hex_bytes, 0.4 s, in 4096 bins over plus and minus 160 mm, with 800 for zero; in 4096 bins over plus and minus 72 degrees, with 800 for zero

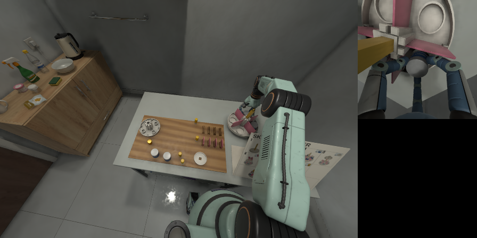R 494 698 519, 5 99 -15, -2 15 99, 41, tips 0 -28 146, 26 14 147, -25 15 146. Base. Camera 1559, 0 83 56, 100 0 0

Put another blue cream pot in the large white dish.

80581888C800800800D03800800800800800800800800800800800800
